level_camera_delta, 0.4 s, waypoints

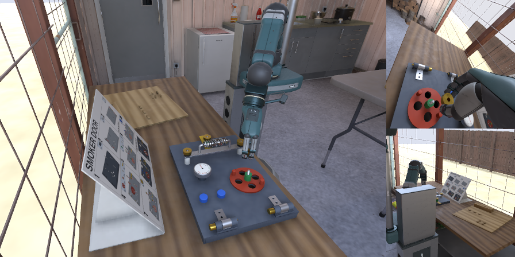R 179 445 578, 0 100 0, -35 0 -94, 23, tips 15 28 124, 24 66 125, 6 67 125. Base. Camera 581, 1 53 85, 100 -1 0

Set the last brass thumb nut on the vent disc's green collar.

R500499501500500500485t501511497i499494499m500495498 B519500501
